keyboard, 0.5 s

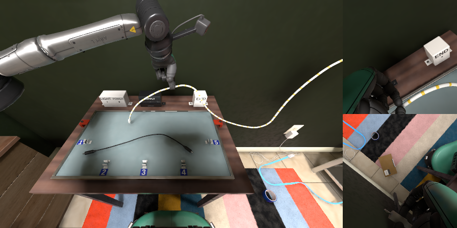R 519 115 328, -3 63 78, 3 78 -63, 0, tips 18 36 106, 19 57 107, 6 45 63, -10 43 56, -22 41 51. L 6 238 357, 14 97 -18, -2 -18 -98, 0, tips 18 -39 107, 19 -54 108, 7 -45 63, -10 -43 56, -22 -42 51. Base. Head 0 35. Camera 430, 0 72 69, 100 0 0

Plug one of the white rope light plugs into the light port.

R> d28 r20 s5 i1 L> d63 f93 s10 i5 e3 j3
